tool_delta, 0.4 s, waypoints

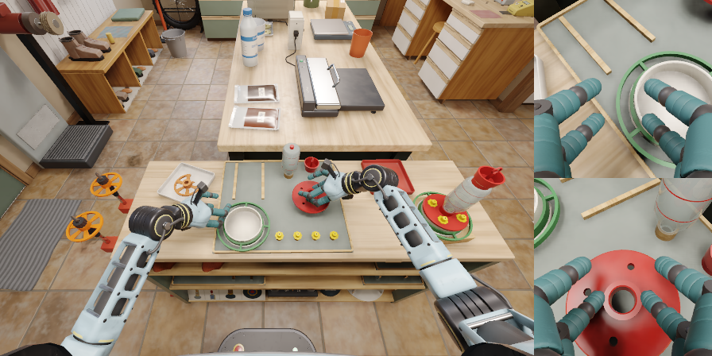R 135 604 414, -62 70 36, 50 0 87, 54, tips 19 -35 131, 19 35 131, -19 24 133, -19 -25 133. L -144 592 344, 43 69 58, 77 5 -63, 36, tips 19 26 131, 19 -26 131, -19 -26 131, -19 26 132. Base. Head 0 53. Camera 685, 0 80 60, 100 0 0

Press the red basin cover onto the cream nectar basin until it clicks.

R559413536500500500501t500500500i500501500m500486497r500513497 L466494437484498509500t500500500i500500500m500500500r500500500 B500500500
